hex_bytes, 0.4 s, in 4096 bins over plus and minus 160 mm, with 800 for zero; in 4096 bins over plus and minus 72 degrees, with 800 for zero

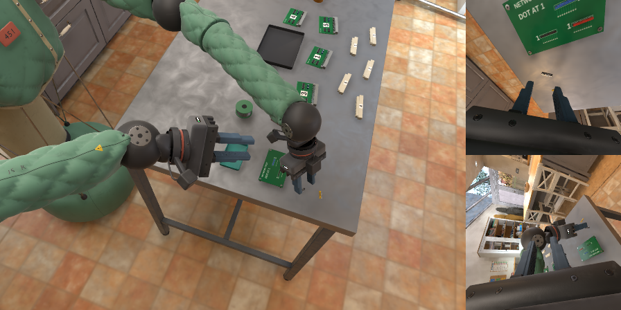R 39 561 352, 94 29 17, -18 86 -49, 26. L 208 780 381, 21 94 -27, 79 0 61, 36. Camera 830, 2 86 51, 100 -2 0

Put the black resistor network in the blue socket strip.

800800800800800800C3584C82A93780880680FAB2
